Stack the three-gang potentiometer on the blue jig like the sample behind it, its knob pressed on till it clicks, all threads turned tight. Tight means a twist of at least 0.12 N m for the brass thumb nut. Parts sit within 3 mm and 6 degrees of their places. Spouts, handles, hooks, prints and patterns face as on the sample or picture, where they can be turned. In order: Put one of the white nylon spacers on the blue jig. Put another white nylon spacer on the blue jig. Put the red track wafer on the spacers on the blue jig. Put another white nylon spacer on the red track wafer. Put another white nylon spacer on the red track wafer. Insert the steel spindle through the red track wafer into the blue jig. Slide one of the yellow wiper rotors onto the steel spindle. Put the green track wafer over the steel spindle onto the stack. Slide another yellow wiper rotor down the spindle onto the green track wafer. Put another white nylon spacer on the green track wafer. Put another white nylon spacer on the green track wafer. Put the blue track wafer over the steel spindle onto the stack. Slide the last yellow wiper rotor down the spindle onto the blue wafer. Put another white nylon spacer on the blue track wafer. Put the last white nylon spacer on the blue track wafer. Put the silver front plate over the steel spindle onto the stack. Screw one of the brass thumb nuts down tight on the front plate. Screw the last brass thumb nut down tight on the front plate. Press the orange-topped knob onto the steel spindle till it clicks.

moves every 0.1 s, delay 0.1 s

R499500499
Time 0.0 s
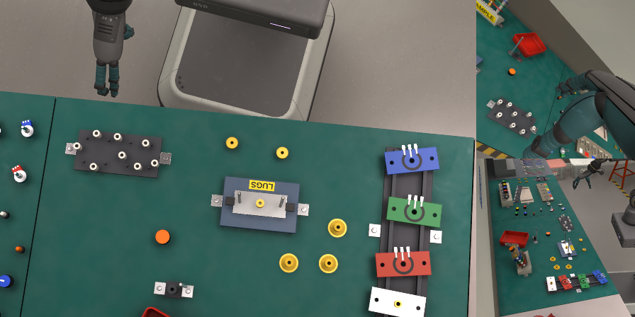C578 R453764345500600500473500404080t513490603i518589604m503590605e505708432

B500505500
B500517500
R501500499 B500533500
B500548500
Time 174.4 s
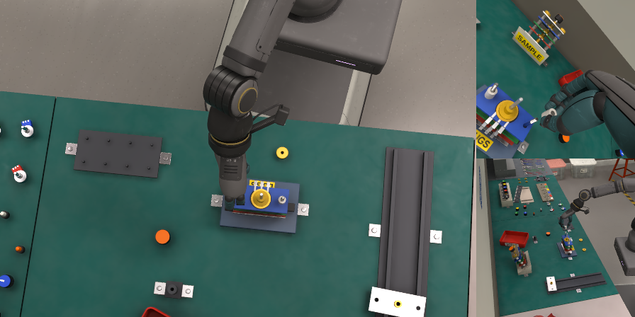C578 R498799301504600498490498401008t512529605i518549605m503550605e529733397

R501512500
R500510500
R500509500
R499510500
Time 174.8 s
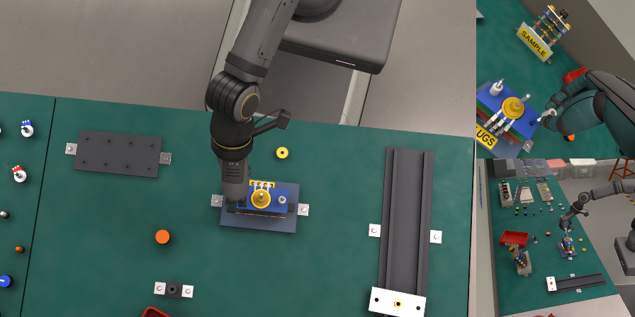C578 R499803301504600499490499401008t512529605i518549605m503550605e529733396

R499512500
R499516500
R499520500
R499521500
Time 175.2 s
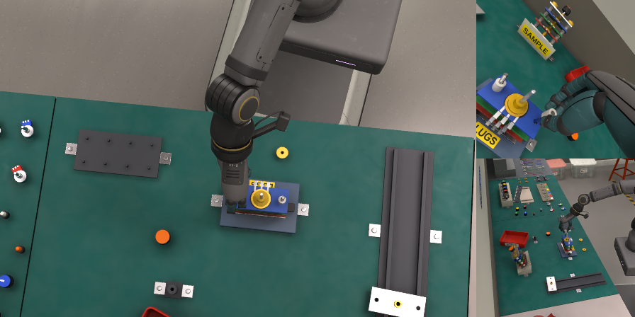C578 R498807301504600499490499401008t512529605i518549605m503550605e529733394

R500519500
R499513500
hold
Rt500503499
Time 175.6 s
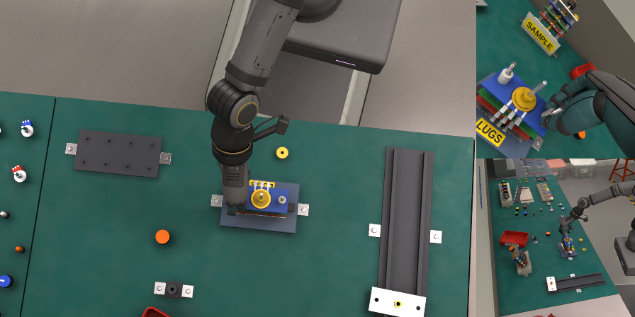C578 R499812301504600499490499401008t512529605i518549605m503550605e529734392

Ri500498500
Rm500499500
Ri500497499
R500500499i500498499
Rt500501500i500499500m500501500
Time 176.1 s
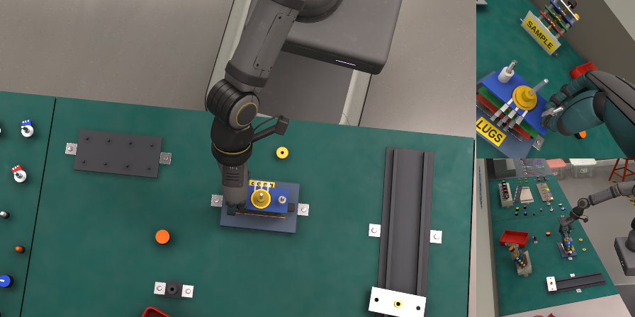C578 R498812301504600499490499401007t512530604i518549605m503550605e529734392

R500499499t500499500i500501500
Ri500502500m500502500
R500497500t500498500i500503500m500503500
R499486500t500497500i500503500m500503500
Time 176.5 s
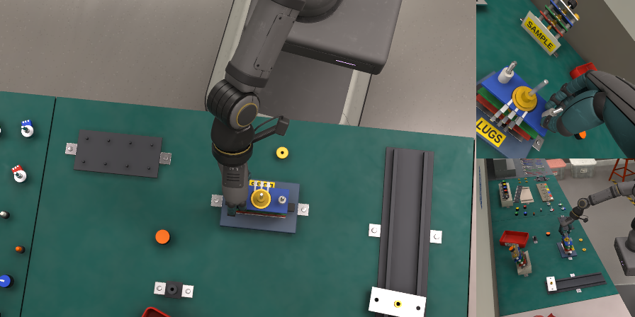C578 R499812301504600499490499401010t512529605i518551606m503551605e529734392

R502473499t500494500i500506500m500506500
R512460491500501499500t500489500i500510500m500511500
R526456483t501485500i500515500m500515500
R543461472500502499500t501483500i500516500m500517500
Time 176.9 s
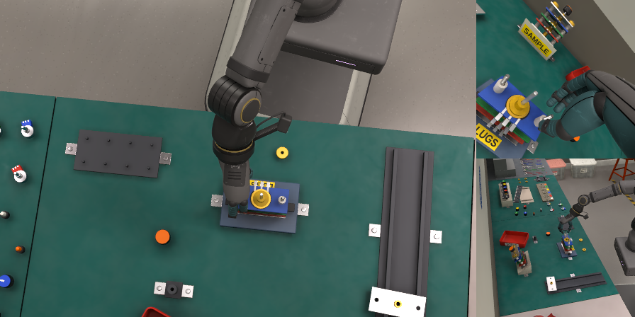C578 R501802299504600499489499401030t512519605i518561606m503562605e530733395

R555472464m500511500
R563483459500502500500e521507479
R567491457500502499500
R569498456500502499500
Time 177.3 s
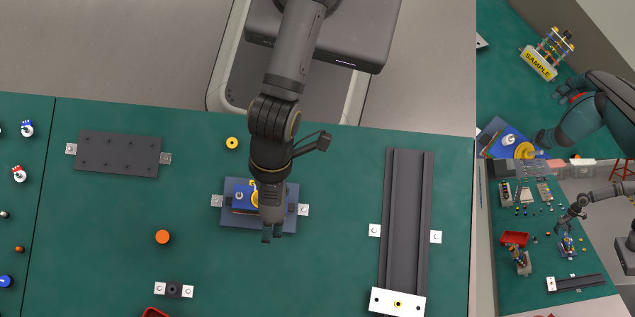C578 R518795288505600499487500401053t513507605i518572606m503573605e534735390

R569503456499502499500t500499500
R568508456499502499500
R568512456499502499500
R567517457499502499500
